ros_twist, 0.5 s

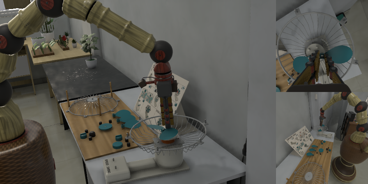R 643 -278 941, 5 3 -100, -40 -92 -4, 14. Base. Camera 207 -1337 1476, 28 90 -33, 94 -32 -8

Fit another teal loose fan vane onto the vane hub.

twist: {linear: {x: 0.001, y: -0.001, z: -0.015}, angular: {x: -0.01, y: 0.00, z: -0.02}}
gripper: {position: 0.012}
cmd_vel: {linear: {x: 0.000, y: 0.000}, angular: {z: 0.000}}
